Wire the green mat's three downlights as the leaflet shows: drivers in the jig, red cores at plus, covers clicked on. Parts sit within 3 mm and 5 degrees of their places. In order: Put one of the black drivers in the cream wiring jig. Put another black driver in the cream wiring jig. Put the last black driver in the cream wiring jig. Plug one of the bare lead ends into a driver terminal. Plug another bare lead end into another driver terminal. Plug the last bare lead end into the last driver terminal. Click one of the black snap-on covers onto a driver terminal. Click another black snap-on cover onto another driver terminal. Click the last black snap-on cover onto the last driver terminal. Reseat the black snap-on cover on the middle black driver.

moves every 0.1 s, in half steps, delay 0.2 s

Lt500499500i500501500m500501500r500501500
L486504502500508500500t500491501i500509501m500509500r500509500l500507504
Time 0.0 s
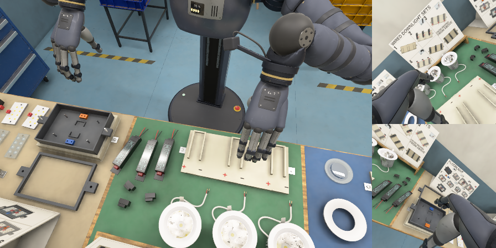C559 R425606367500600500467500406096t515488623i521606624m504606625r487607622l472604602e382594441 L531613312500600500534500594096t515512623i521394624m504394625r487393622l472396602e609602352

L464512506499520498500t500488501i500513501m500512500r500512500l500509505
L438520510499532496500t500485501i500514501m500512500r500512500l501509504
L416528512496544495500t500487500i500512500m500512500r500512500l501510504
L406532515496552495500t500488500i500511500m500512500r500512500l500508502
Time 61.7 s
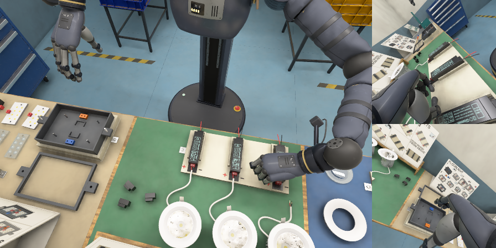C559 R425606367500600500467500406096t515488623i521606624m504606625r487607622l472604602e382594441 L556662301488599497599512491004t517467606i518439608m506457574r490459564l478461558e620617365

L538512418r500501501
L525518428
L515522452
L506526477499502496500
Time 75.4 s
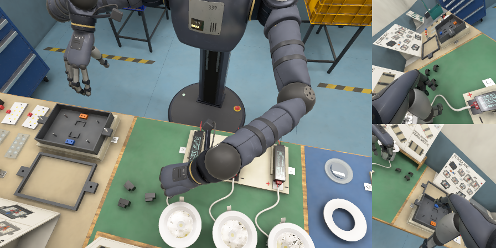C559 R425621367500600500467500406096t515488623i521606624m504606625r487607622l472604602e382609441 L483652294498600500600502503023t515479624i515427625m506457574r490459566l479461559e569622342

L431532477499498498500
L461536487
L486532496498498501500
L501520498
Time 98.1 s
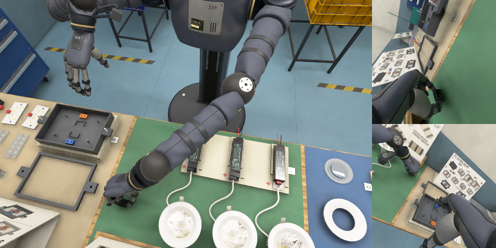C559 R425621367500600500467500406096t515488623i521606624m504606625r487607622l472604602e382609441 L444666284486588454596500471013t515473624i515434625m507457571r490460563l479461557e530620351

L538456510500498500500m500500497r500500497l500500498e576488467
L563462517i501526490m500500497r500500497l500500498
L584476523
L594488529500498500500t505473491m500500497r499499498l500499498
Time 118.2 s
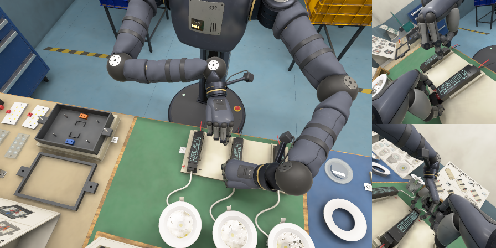C559 R524649323503586449507449414000t521544580i517548624m506544574r490540566l478539560e439628385 L530663303504599511595500469025t515481624i515426625m506456574r490460566l479461559e598621348

R523538479
R511532488
R503524495
R498514499
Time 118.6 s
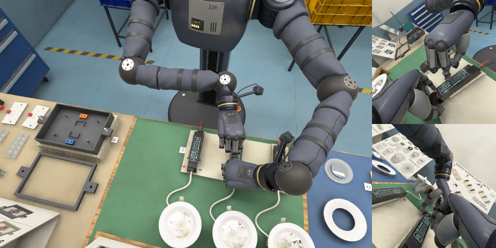C559 R531657317504585448507448415000t521544580i517548624m506544574r490540566l478539560e448632384 L530664303504599511595500469025t515481624i515426625m506456574r490460566l479461559e598621348

R498504501
hold
hold
R495478510 L501498498490502503500
R488454522e482478495 L503498495483502505500
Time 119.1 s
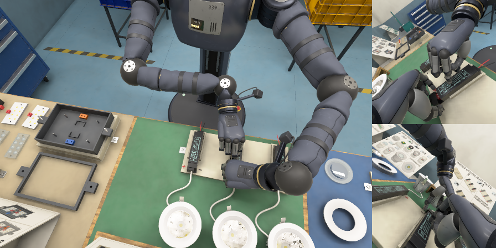C559 R531660317504585448507448415000t521544580i517548624m506544574r490540566l478539560e449634384 L530664303504599512595500469025t515481624i515426625m506456574r490460566l479461559e598621348

R472442533504500501500e465470496 L503498497485502505500
R454440543508498500500e451470502 L500500500491502505500
R436446546513498500500e436470508 L499500498495502504500
R423454550517498501500e425472516
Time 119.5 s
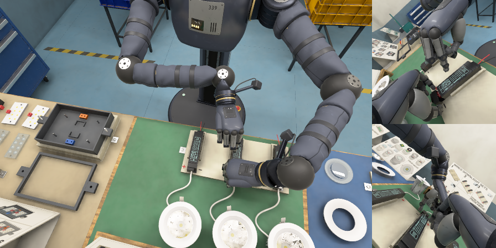C559 R528652321504586449507449414000t521544580i517548624m506544574r490540566l478539560e445630384 L530663302501600502595500468025t515481624i515426625m506456574r490460566l479461559e602621349

R415462552520498503500
R413466551520498503500
R413468551520498503500
R411468551520496503500e423470542
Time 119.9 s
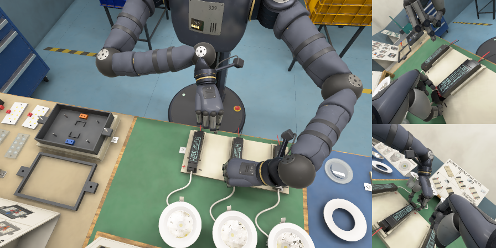C559 R510641334504592460509460409000t521544580i517548624m506544574r490540566l478539560e425623389 L530663302500600500594500467025t515481624i515426625m506456574r490460566l479461559e602621350

R411466551522496504500
R411466551522498504500
R411468551521498502500
R411468551521498502500
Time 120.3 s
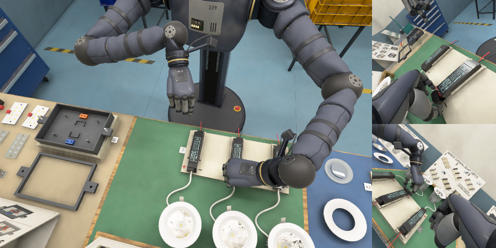C559 R493634345503596472512472405000t521544580i517548624m506544574r490540566l478539560e412619396 L530663302500600500594500467025t515481624i515426625m506456574r490460566l479461559e602621350

R411468553520496503500e435470569
R413468553520496503500
R420470546520498503500
R430474539518498503500
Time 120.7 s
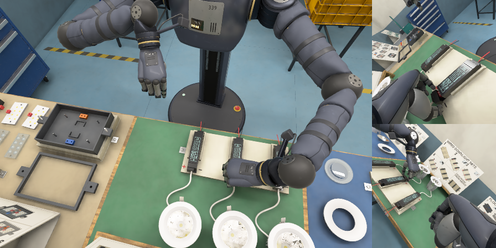C559 R473628357502599487514486402000t521544580i517548624m506544574r490540566l478539560e397613410 L530663302500600500594501467025t515481624i515426625m506456574r490460566l479461559e602621350

R450482527513498502500
R468488518
R486494508504500501500
hold
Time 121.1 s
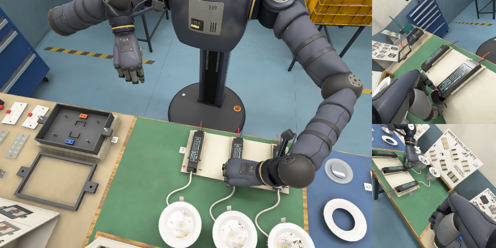C559 R458622366501600498516498401000t521544580i517548624m506544574r490540566l478539560e389610422 L530663302500600500594500467025t515481624i515426625m506456574r490460566l479461559e602621350

hold
R500500500
hold
Lt500495500i500505500
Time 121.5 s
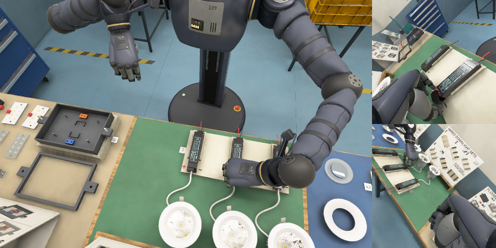C559 R457621367500600500516500401000t521544580i517548624m506544574r490540566l478539560e388609424 L530663302500600500594500467025t515481624i515426625m506456574r490460566l479461559e602621350

hold
Lt500495500i500505500
Lt500496500i500505500
Lt500496500i500505500
Lt501500500i500501500
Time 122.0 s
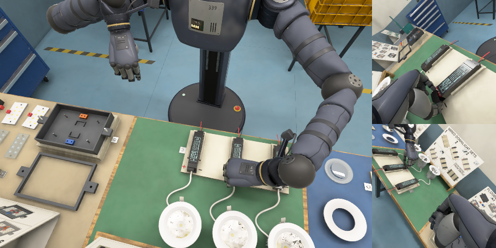C559 R456621367500600500516500401000t521544580i517548624m506544574r490540566l478539560e388609424 L530663302500600500594500467018t515476624i515430625m506456574r490460566l479461559e602621350

Lt501490497i502510497m500500499r500500499l500500499
Lt502479494i503520493m500500497r500500497l500500498
Lt502472490i504527490l501500497
Lm500500497r500500497
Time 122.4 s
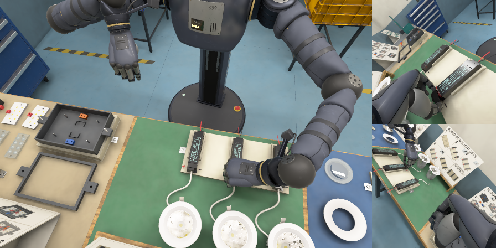C559 R456621367500600500516500401000t521544580i517548624m506544574r490540566l478539560e388609424 L530663302500600500594500467016t515475624i515433625m506456574r490460566l479461559e602621350

L501494502t503472490m500500497r500500497l501499497
L501482502t503473491m500500497r500500497
L499474502500494500500i505527490m500500497r500500497l500500498
L497474505500482500500m500500497r500500497l500500498
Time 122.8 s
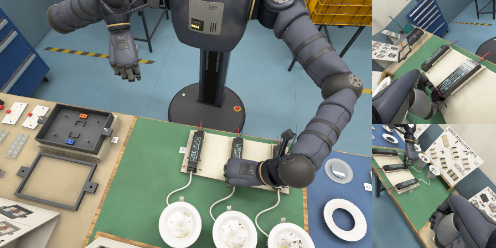C559 R456621367500600500516500401000t521544580i517548624m506544574r490540566l478539560e388609424 L530663302500600500594500467013t515473624i515433625m507456570r490460562l479461556e603621350

L496480507500478500500
L498486507500482500500m500500497r500499498l500499498
L497494505500488500500
L500498500
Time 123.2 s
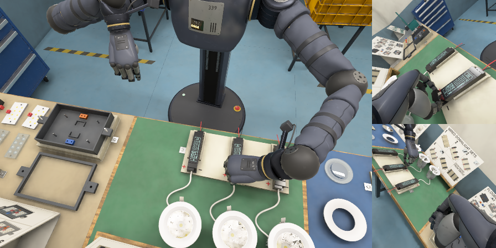C559 R456621367500600500516500401000t521544580i517548624m506544574r490540566l478539560e388609424 L530658303500600500597500477013t515473624i518434625m507456566r490460559l479460553e605619351

L500500500m500499498r499499499l500499499
hold
Lt505473491r500499499
L502504499500494500500
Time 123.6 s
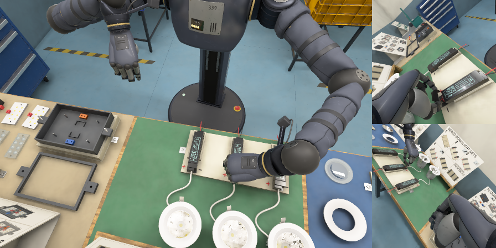C559 R456621367500600500516500401000t521544580i517548624m506544574r490540566l478539560e388609424 L529657303500600500598500482014t514473624i519434625m507456563r490459557l478459551e607619352

L501512498500484500500
L501518498500484500500t505473491r499499499
L502522501500492500500
L502522501
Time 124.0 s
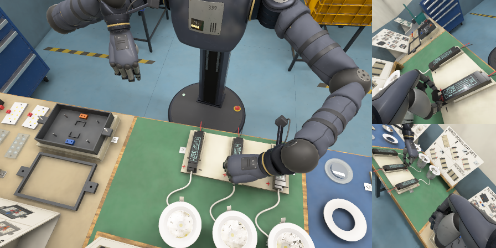C559 R456621367500600500516500401000t521544580i517548624m506544574r490540566l478539560e388609424 L530659303500600500599500490014t515473624i519434625m507455563r490458557l478458551e608620352

L501520502
L498514501
Lt506473490
hold
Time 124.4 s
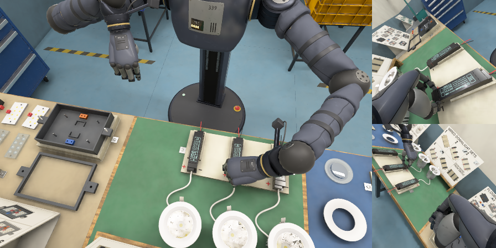C559 R456621367500600500516500401000t521544580i517548624m506544574r490540566l478539560e388609424 L530663303500600500600500492014t515473624i519434625m507455563r490458556l478458551e609621353

hold
L501506502
L501508502
hold
L500510500
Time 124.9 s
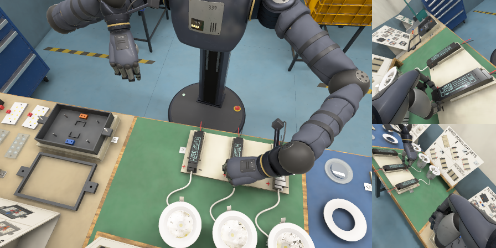C559 R457621367500600500516500401000t521544580i517548624m506544574r490540566l478539560e388609424 L530663303500600500600500492014t516473624i519434625m507455563r490458556l478458551e609622353

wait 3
L501504502t507473490
L501498502500498500500
L501500502
L501506504
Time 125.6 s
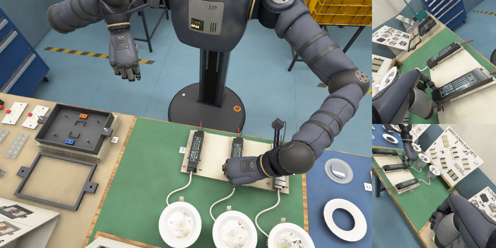C559 R456621367500600500516500401000t521544580i517548624m506544574r490540566l478539560e388609424 L530663303500600500600500492014t516473624i519434625m507455563r490458556l478458551e609622353

L501512504
L501518504501500498500
L501524502
L501530502
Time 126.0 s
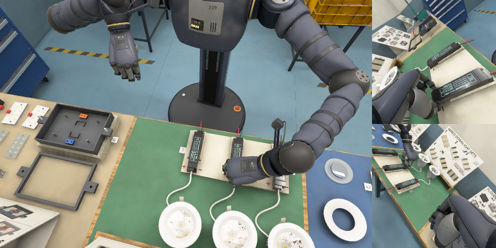C559 R456621367500600500516500401000t521544580i517548624m506544574r490540566l478539560e388609424 L530663303499600499600501493014t517473624i519433625m507455563r490458556l478458551e609622354

Lt501473491e503502503
hold
L502520501
L502512501
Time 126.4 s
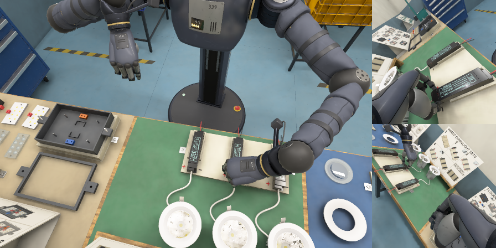C559 R457621368500600500516500401000t521544580i517548624m506544574r490540566l478539560e388609424 L530664303499600499600501493014t515473624i518434625m507455563r490458556l478458551e609621353

L502508499
L502504499
hold
L502504499500500500500
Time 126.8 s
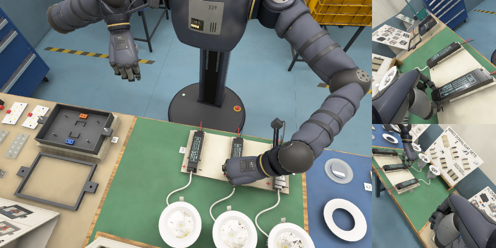C559 R456621367500600500516500401000t521544580i517548624m506544574r490540566l478539560e388609424 L530664303500600500600500493014t515473624i518434625m507455563r490458556l478458551e609621353

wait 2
Lt501486497i500514496
L500502500t500501500i500501500
Lt500501500i500499500
L502500499t500502500i501497500
Lt500503500i501497500
L500494500t500509500i500492500m500501503r500501502l500501501
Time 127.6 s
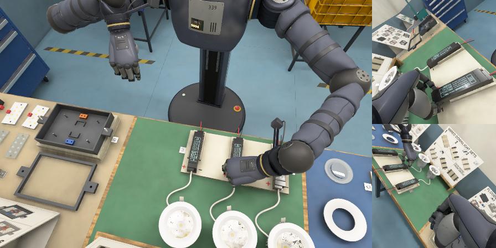C559 R456621367500600500516500401000t521544580i517548624m506544574r490540566l478539560e388609424 L530663303500600500600500493017t514475624i518432626m507455563r490458556l478458551e609621353

L500478500t500515500i498484500m500501507r501503503l501503503
L504458501i497488500m500502507r500501506l500502505
L520440496t501507500m500500506r500501504
L533428492m500500505r500500503l500500502
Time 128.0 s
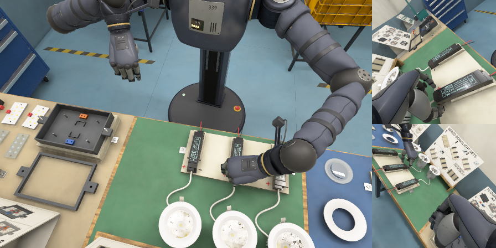C559 R456621367500600500516500401000t521544580i517548624m506544574r490540566l478539560e388609424 L530659303500600500600500493037t514488624i517417626m507457569r490460560l479461554e610619353

L543428491i499500500r500500502l501500502
L547430490r500500502
L547432488r500500502e511466503
L543436490r500500502l500500502
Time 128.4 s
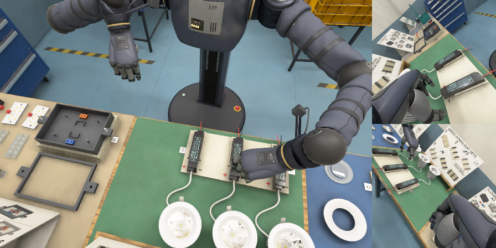C559 R457621367500600500516500401000t521544580i517548624m506544574r490540566l478539560e388609424 L539643301500600500600500493039t515491624i515416626m507457573r490460563l479461557e613614354

L533452492m500500501r500500502
L522470496l500500502
L510486497
L502496499
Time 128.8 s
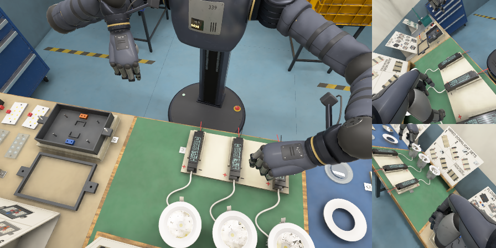C559 R457621367500600500516500401000t521544580i517548624m506544574r490540566l478539560e388609424 L547632299500600500600500493039t515491624i515416626m507457574r490460566l478461559e614609355

hold
hold
hold
hold
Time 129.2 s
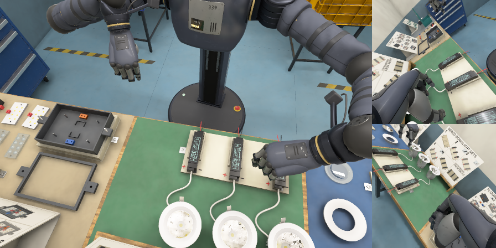C559 R456621367500600500516500401000t521544580i517548624m506544574r490540566l478539560e388609424 L547631299500600500600500493039t515491624i515416626m507457574r490460566l478461560e614609355

hold
hold
hold
hold
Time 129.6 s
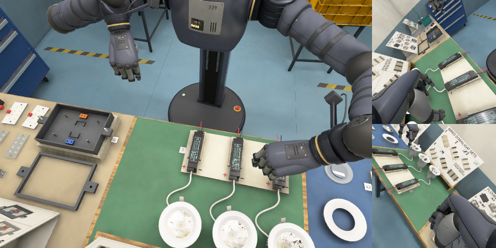C559 R456621367500600500516500401000t521544580i517548624m506544574r490540566l478539560e388609424 L547632299500600500600500493039t515491624i515416626m507457574r490460566l478461560e614609355

done
